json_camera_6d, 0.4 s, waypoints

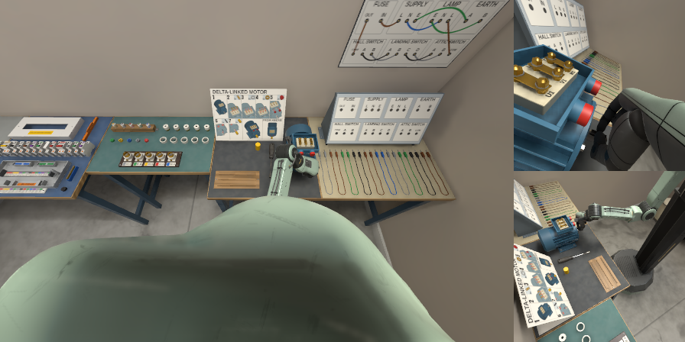R 246 -2 940, 2 33 95, 99 10 -6, 0, tips 22 46 129, 25 66 131, 8 54 76, -14 52 67. Base. Camera 914, 0 -48 -88
{"arm": {"position": [0.246, -0.002, 0.940], "rotation": [0.116, -0.940, 0.322, 0.993, 0.103, -0.058], "gripper": 0.000, "thumb": [0.022, 0.046, 0.129], "index": [0.025, 0.066, 0.131], "middle": [0.008, 0.054, 0.076], "ring": [-0.014, 0.052, 0.067]}, "base": [0.000, 0.000, 0.000]}

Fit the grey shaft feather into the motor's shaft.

{"arm": {"position": [0.245, -0.001, 0.942], "rotation": [0.116, -0.940, 0.322, 0.993, 0.103, -0.057], "gripper": 0.000, "thumb": [0.023, 0.052, 0.126], "index": [0.026, 0.060, 0.128], "middle": [0.008, 0.055, 0.076], "ring": [-0.014, 0.052, 0.067]}, "base": [0.000, 0.000, 0.000]}
